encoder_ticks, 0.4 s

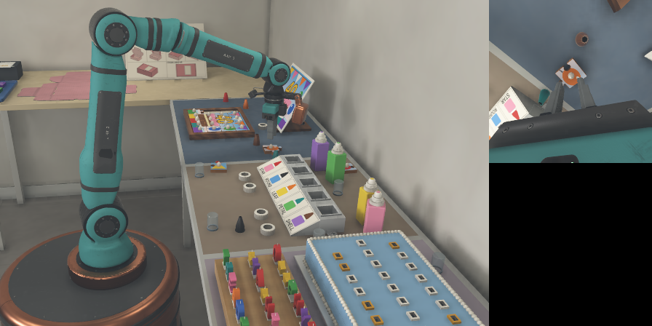R joints -4 3 109 0 68 43, 665 40 66, 0 0 -100, 63 78 0, 27. Base. Camera -8 -1494 710, 32 85 -41, 94 -34 2
2005,2082,3283,2049,2826,2536,27,0,0,2048

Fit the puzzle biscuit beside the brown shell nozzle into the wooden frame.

2003,2088,3297,2049,2807,2539,27,0,0,2048
